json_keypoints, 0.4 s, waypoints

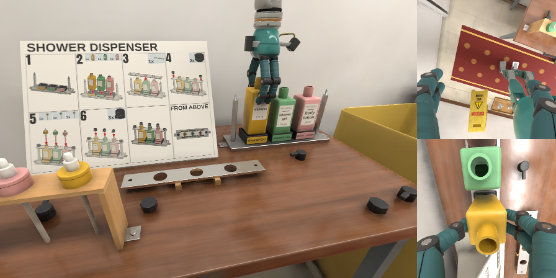R 568 -378 143, 1 1 -100, -96 27 -1, 46, tips 0 -31 145, 12 32 146, -12 32 146. L 343 380 352, 0 0 -100, 0 -100 0, 126, tips 0 75 145, 12 -74 147, -12 -74 147. Base. Head -27 27. Camera 190 -42 264, 79 -40 -45, -45 -89 0
{"right": {"points": [566.9, -378.5, 262.5, 600.0, -386.7, 142.8, 536.3, -368.8, 142.3], "thumb": [0.0, -31.3, 145.0], "index": [11.5, 32.0, 146.4], "middle": [-11.5, 31.9, 146.3]}, "left": {"points": [343.4, 379.8, 471.6, 343.4, 306.6, 351.7, 343.4, 452.7, 351.5], "thumb": [0.0, 75.1, 145.4], "index": [11.5, -74.1, 146.5], "middle": [-11.5, -74.1, 146.5]}, "base": [0.0, 0.0, 0.000], "head": [-0.471, 0.472]}

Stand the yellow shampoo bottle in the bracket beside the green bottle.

{"right": {"points": [567.7, -379.0, 247.5, 593.7, -385.2, 127.8, 544.4, -371.4, 127.3], "thumb": [0.0, -8.9, 138.3], "index": [11.5, 14.2, 142.4], "middle": [-11.5, 14.1, 142.3]}, "left": {"points": [343.3, 379.9, 471.7, 343.3, 306.7, 351.8, 343.4, 452.8, 351.6]}}
